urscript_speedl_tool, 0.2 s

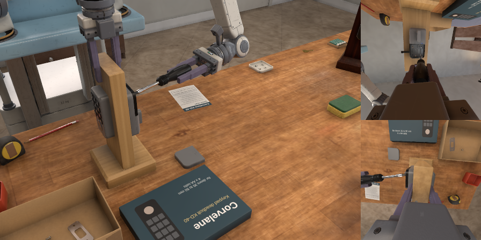R -165 364 664, 0 100 -1, -86 0 -51, 35. L -13 429 771, -73 2 -68, 68 13 -72, 29. Camera 649, 0 60 80, 100 1 0

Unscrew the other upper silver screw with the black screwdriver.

speedl(in_tool([0.000, 0.000, 0.000, 0.00, 0.00, 0.00]), a=5) # right
rq_move(175) # right
speedl(in_tool([0.000, -0.008, 0.000, 0.07, 0.02, -2.23]), a=5) # left
rq_move(195) # left
